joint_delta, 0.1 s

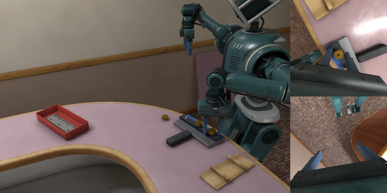R joints 129 52 -95 125 -55 97 -105, 304 -178 177, 0 0 -100, 0 100 0, 110. L joints 45 94 -38 122 -84 94 108, 326 412 45, 1 0 -100, 98 -18 1, 40. Torso joints 466. Base. Camera 584 1175 590, -2 -89 -45, -100 5 -5

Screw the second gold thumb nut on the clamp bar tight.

L494493509497497511743500
